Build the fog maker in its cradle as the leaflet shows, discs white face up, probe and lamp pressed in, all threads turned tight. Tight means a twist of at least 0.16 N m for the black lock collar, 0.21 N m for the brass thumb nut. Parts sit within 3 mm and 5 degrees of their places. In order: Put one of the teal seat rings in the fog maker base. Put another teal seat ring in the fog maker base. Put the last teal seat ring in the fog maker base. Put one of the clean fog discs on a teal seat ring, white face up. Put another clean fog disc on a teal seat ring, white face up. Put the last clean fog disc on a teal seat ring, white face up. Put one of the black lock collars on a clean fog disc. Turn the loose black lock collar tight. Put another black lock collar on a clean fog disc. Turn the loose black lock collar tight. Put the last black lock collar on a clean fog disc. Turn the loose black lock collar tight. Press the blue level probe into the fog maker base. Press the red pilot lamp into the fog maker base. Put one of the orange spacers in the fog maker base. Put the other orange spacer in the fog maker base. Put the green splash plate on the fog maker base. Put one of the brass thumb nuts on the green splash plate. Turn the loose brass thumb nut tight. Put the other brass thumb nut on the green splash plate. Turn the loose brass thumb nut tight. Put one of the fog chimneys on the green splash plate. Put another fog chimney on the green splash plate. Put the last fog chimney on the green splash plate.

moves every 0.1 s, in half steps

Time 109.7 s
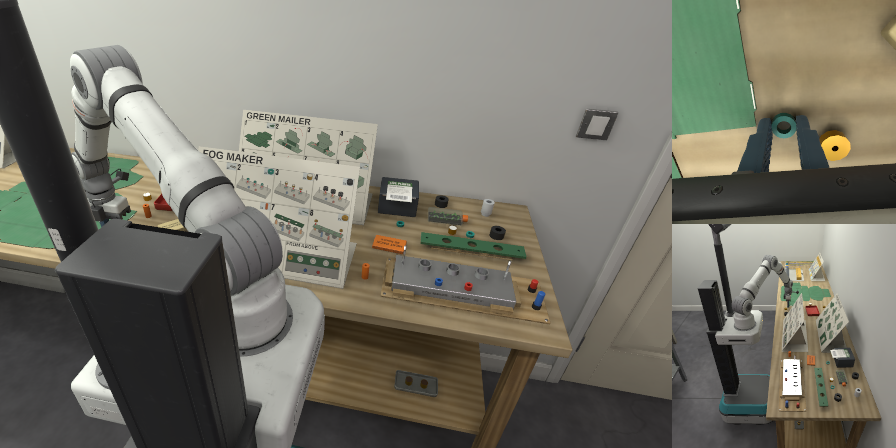C535 R351681488500600500598500480023e399557444

hold
hold
R502492499
R504478499
R521460492
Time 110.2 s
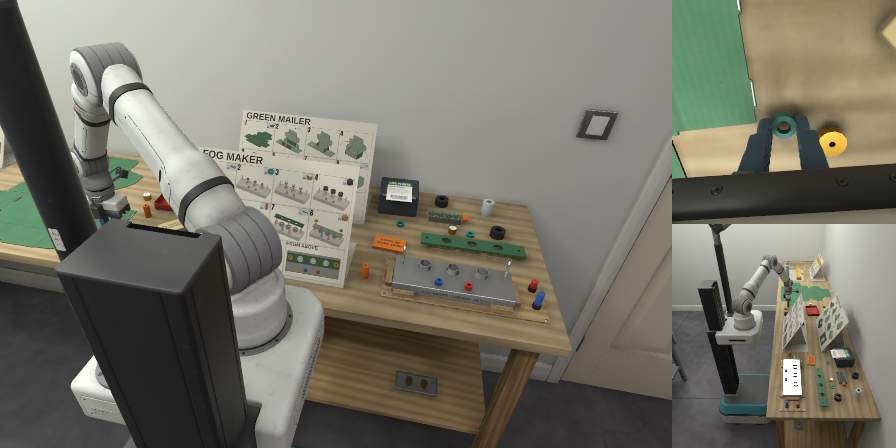C535 R351679488500600500598500480023e400555444

R548446478
R576438468
R593440461498500501500
R601448461
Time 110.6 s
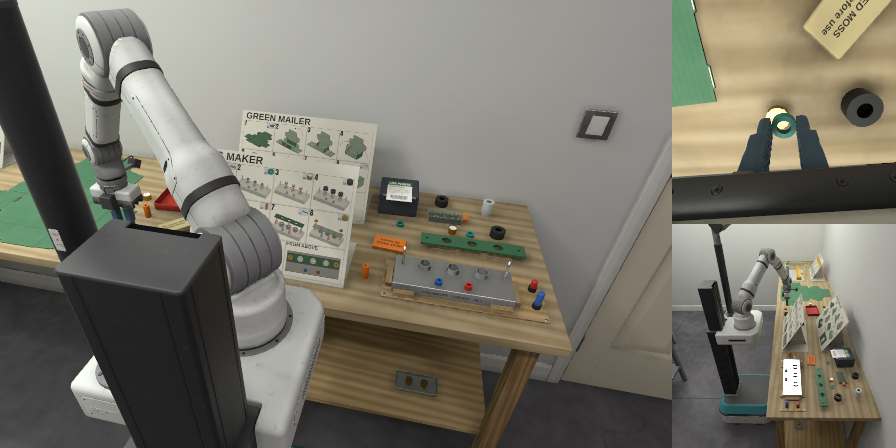C535 R367667482499600500598501480023e409541439

R605456461
R608458463
R608460465
R610462468
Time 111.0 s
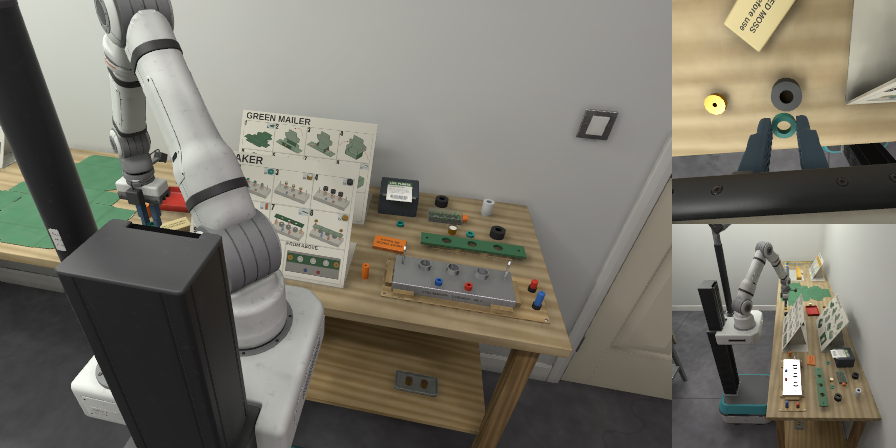C535 R388659474499600500598501480023e423527433

R613466472
R614466476
R615466479
R614468484
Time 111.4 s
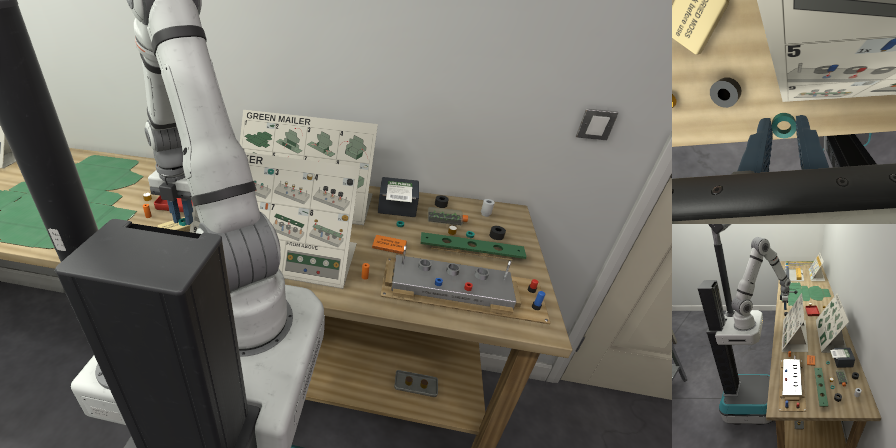C535 R411652470499600500598501480023e438518426

R617470487
R618472489498498499500
R618474489
R618476489
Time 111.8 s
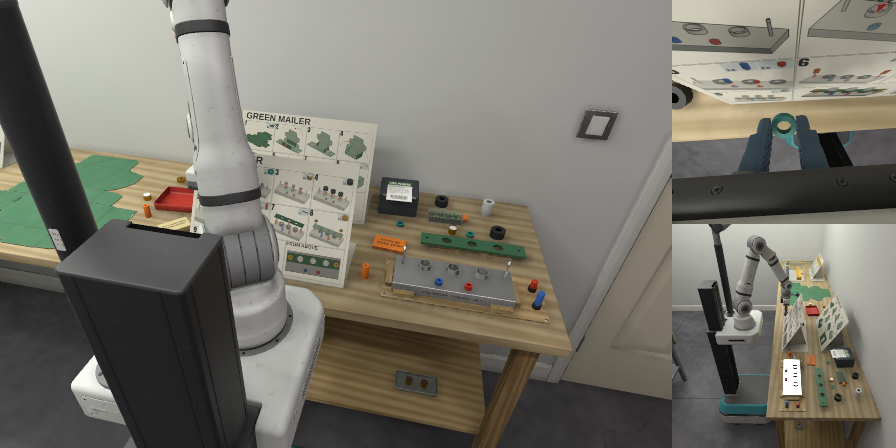C535 R431647468499600499598501481023e451512419

R618478491
R619480489
R619482487
R618482483
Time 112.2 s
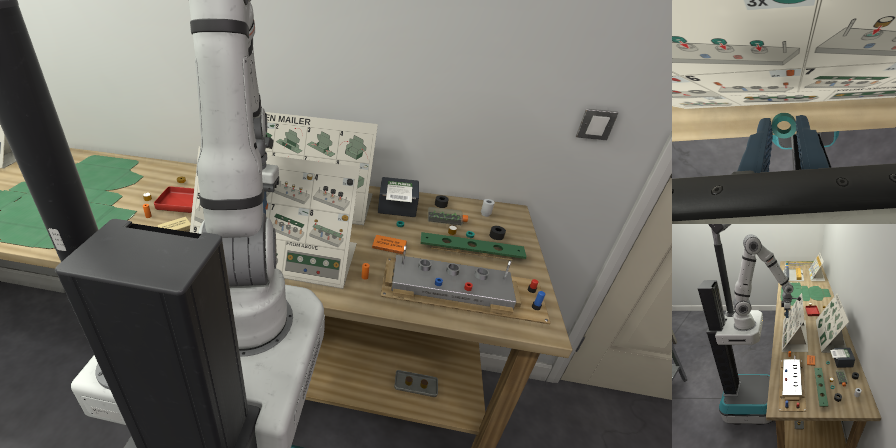C535 R458643465499600499598501481023e461509412

R619484480
R619488478
R620490476
R620494476
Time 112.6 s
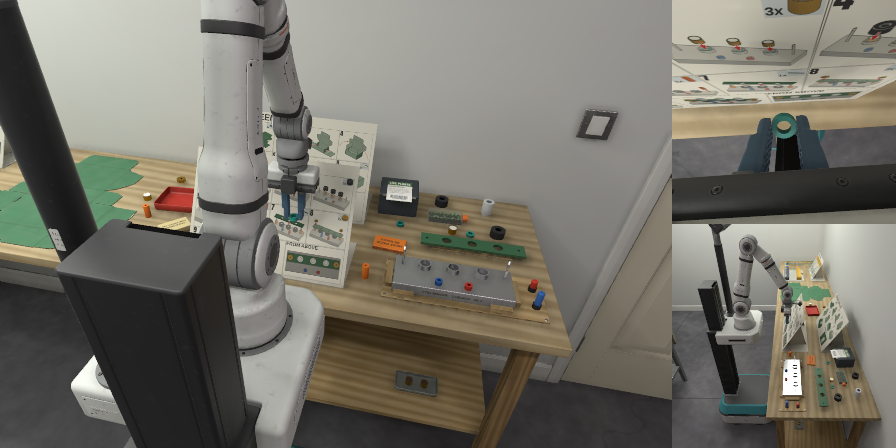C535 R482640460499600499598501481023e468508406

R620496476
R621500478
R619504480
R620510482
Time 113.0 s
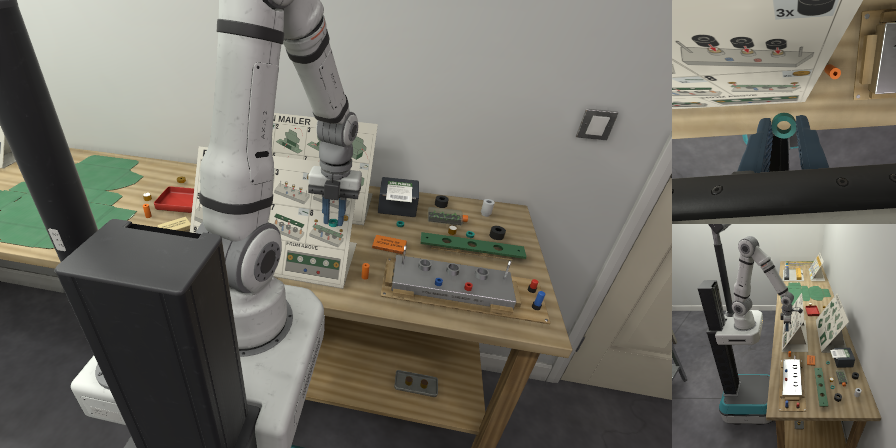C535 R505641456499600500598500481023e476508406

R621514488500500500500
R623518492
R623522494
R620528499
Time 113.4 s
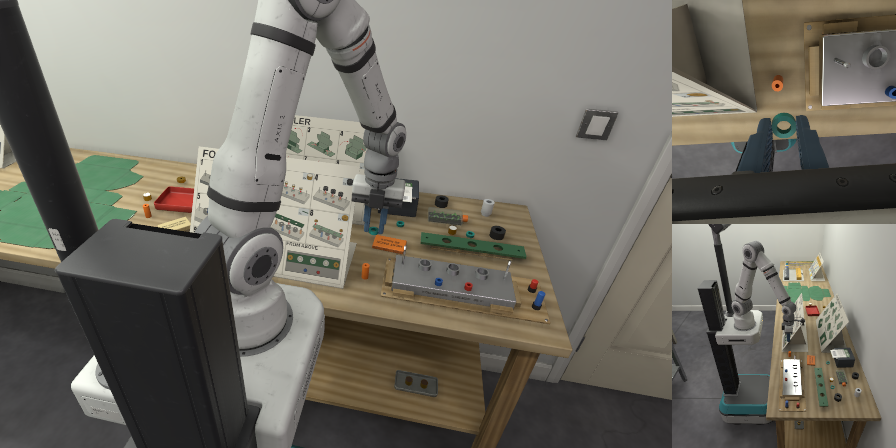C535 R529644454499600500598501481023e488512411

R620534503
R616542506
R613550509499502498500
R600556509
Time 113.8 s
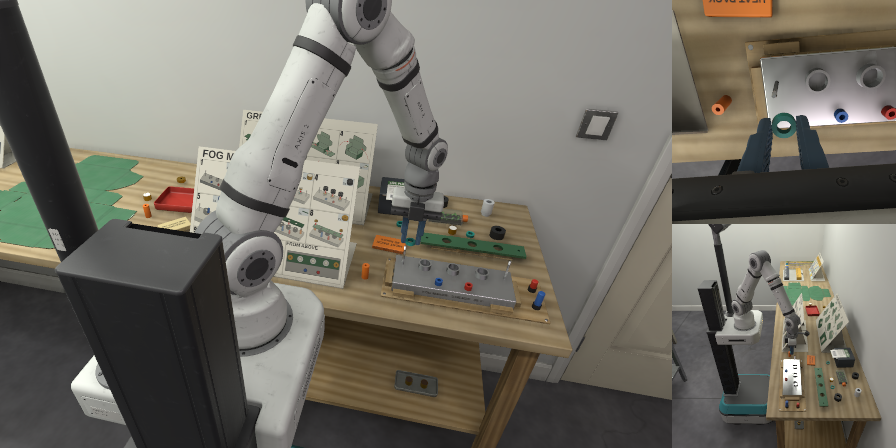C535 R551653455499600499598501480023e505520418

R582560510
R556556507501500498500
R531544506
R511528503
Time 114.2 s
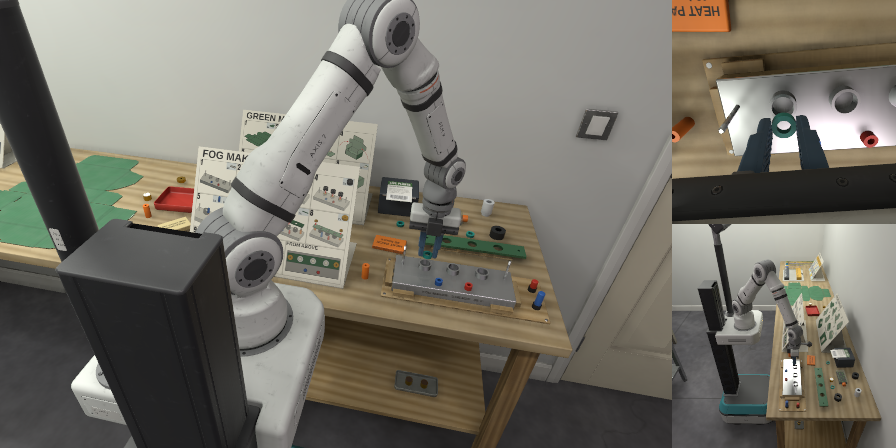C535 R561663456500600500598500480023e516529423

hold
hold
hold
R501508502
R499518504
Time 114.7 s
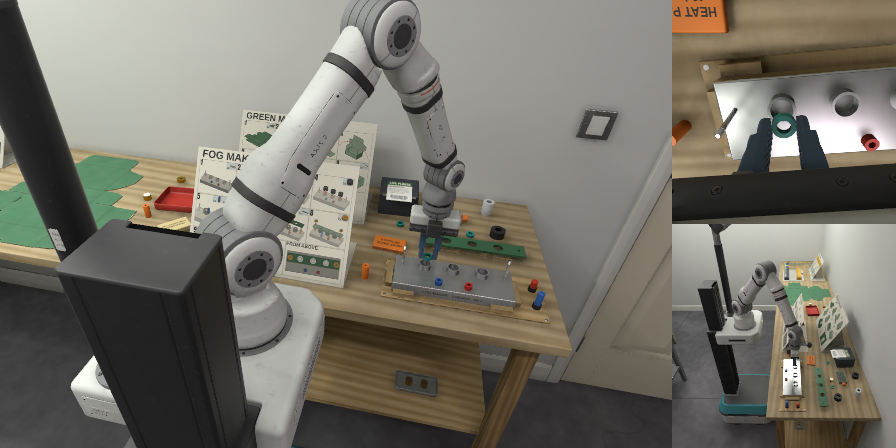C535 R561664456500600500598500480023e518530424

R500524506
R498522507502500499500
R499518504
R498514501
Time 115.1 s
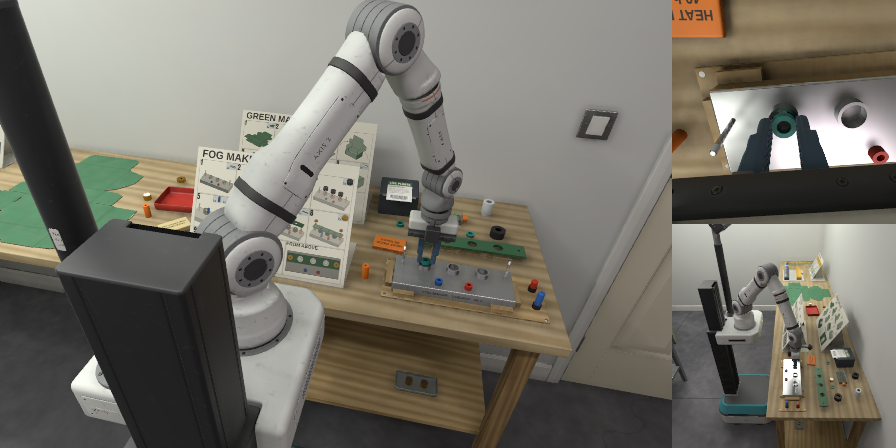C535 R561669457500600500598500480023e520533426

R500508500
hold
hold
hold
R500500500500500500510
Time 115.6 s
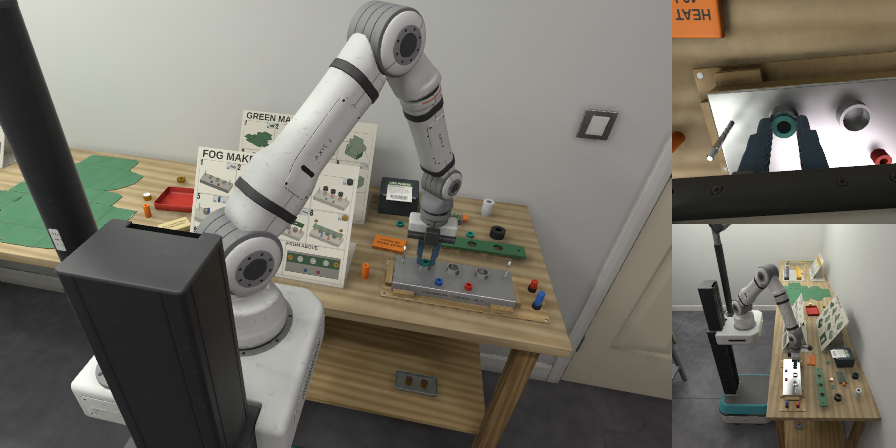C535 R561670457500600501598500480023e520534426

hold
hold
hold
R500492500
